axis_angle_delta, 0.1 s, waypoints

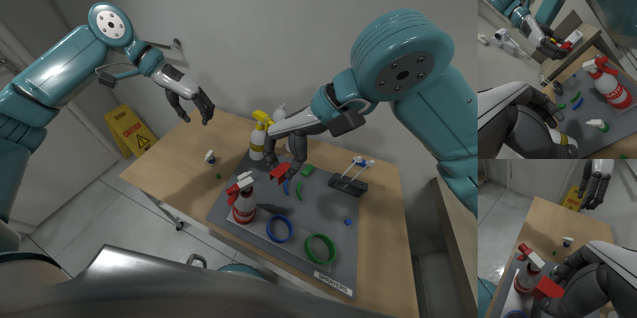R 332 -35 1121, -32 -10 -94, 57 78 -27, 20, tips 16 29 124, 20 64 125, 4 63 126. L 454 201 1123, 7 -11 -99, 5 99 -10, 38, tips 16 -21 124, 21 -73 125, 4 -73 125. Base. Camera 129 15 1396, 61 12 -78, 20 -98 0

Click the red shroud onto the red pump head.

right position: 0.3 4.9 -0.9; rotation: 0.80 -0.22 0.55 1.1; gripper: 0.5; thumb: 0.2 1.9 -0.6; index: 0.0 -1.2 -0.4; middle: 0.0 -0.8 -0.3
left position: 0.0 0.0 0.0; rotation: -0.14 -0.12 -0.98 0.5; gripper: 3.8; thumb: 0.0 0.0 0.0; index: -0.1 0.0 0.0; middle: 0.0 0.1 0.0
base: 0.0 0.0 0.0
